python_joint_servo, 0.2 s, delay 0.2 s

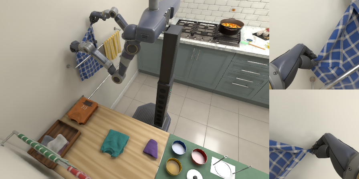R joints -8 47 -8 100 0 -70 7, 637 -55 1403, 62 14 -77, 75 17 64, 0, tips 11 48 122, 20 44 124, 3 54 128, -13 47 122, -28 49 109. L joints 22 29 -16 102 23 -56 -10, 629 216 1287, 60 -10 -80, -78 13 -61, 0, tips 14 -39 125, 22 -52 126, 3 -50 126, -13 -46 122, -28 -49 110. Torso joints 828. Base. Camera -296 891 1899, 33 -57 -75, -89 -44 -6
right.servo_j([-0.148, 0.828, -0.148, 1.739, -0.003, -1.223, 0.117])
right.gripper.move(0.000)
right.move_thumb(0.011, 0.048, 0.122)
right.move_index(0.020, 0.044, 0.124)
right.move_middle(0.003, 0.054, 0.128)
right.move_ring(-0.013, 0.047, 0.122)
right.move_little(-0.028, 0.049, 0.109)
left.servo_j([0.388, 0.507, -0.284, 1.782, 0.400, -0.980, -0.178])
left.gripper.move(0.000)
left.move_thumb(0.014, -0.039, 0.125)
left.move_index(0.022, -0.052, 0.126)
left.move_middle(0.003, -0.050, 0.126)
left.move_ring(-0.013, -0.046, 0.122)
left.move_little(-0.028, -0.049, 0.110)
torso.move(0.828)
base.move(0.000, 0.000, 0.000)

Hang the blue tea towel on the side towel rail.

right.servo_j([-0.175, 0.819, -0.162, 1.771, -0.038, -1.256, 0.142])
right.move_thumb(0.016, 0.056, 0.119)
right.move_index(0.020, 0.040, 0.122)
right.move_middle(0.004, 0.044, 0.123)
right.move_ring(-0.013, 0.048, 0.122)
left.servo_j([0.421, 0.490, -0.275, 1.818, 0.431, -1.021, -0.205])
left.move_thumb(0.019, -0.071, 0.110)
left.move_index(0.019, -0.032, 0.117)
left.move_middle(0.005, -0.040, 0.121)
left.move_little(-0.028, -0.050, 0.109)
